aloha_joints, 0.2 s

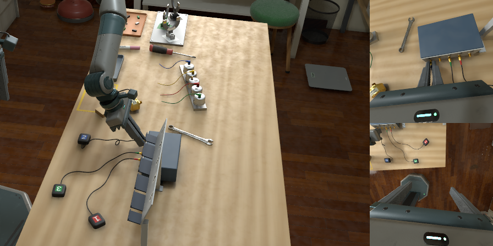R joints 122 56 -94 124 -63 98 -110, 445 -273 390, 0 0 -100, 0 -100 0, 128. L joints 91 23 -122 102 -129 68 -75, 682 144 34, 48 17 -86, 19 -98 -8, 7. Torso joints 734. Camera 1086 -1056 1136, -17 76 -63, 96 27 8
[1.580, 0.396, -2.126, 1.777, -2.259, 1.194, -1.301, 0.06, 2.129, 0.969, -1.646, 2.172, -1.093, 1.706, -1.918, 1.00, 0.734]

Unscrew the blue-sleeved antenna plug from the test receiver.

[1.476, 0.641, -2.015, 1.879, -2.495, 0.883, -1.159, 0.00, 2.128, 0.970, -1.647, 2.170, -1.094, 1.707, -1.920, 1.00, 0.734]
